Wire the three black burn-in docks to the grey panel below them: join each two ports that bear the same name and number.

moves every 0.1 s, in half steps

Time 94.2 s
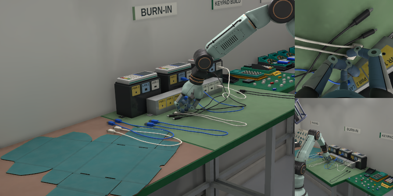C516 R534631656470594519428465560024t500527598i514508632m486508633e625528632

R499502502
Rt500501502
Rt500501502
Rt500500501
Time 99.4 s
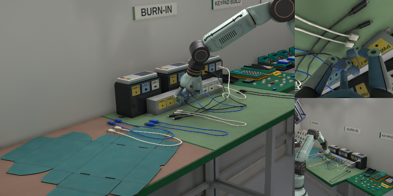C516 R535623659479594528421467552024t500528600i514508633m486508633e626527631

R502510487524492483500t500500501
R501512489526490483500
R502512492525490485500t500500498
R502514492525490485500
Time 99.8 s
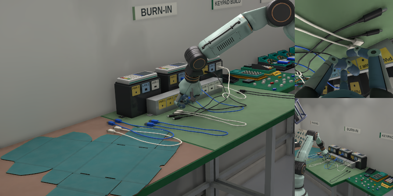C516 R536625657488589543414468541024t500528600i514508633m486508633e621530627

R501514494527490486500t500499498
R501516494526492488500
R500518496517496492500
R501518498t500500501
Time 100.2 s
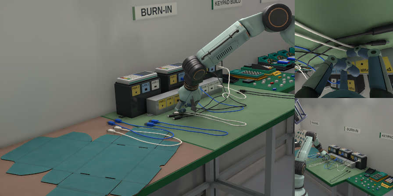C516 R536628656492583556410470532023t500527599i514508633m486508633e617534623

R500514500t500501501
R500512500t500501501
R500510509t500501502
R505506518t500500501
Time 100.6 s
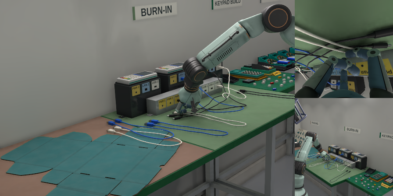C516 R536629657491583555410469532022t500528601i512506631m486508633e616535623

R510504525t500499498
R513504524t500499498
R508494515t500499498
R504482506
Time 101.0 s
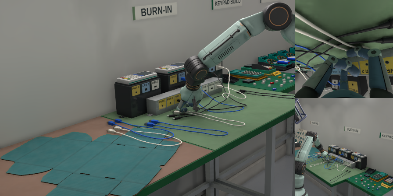C516 R538628661491583555410469532023t500527598i514508633m486508633e618534625

R500480500
R499480497498500499500t500501501
R496486498492502503500
R496492500483506508500t500501502
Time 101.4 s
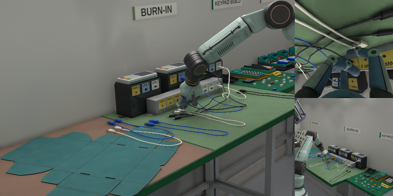C516 R537625660491585552411469534024t500528599i514508633m486508633e619532625

R496492503480508510500t500501502
R496492505479508512500t500500501
R495492502478508514500t500499498
R495492502478508514500t500499498
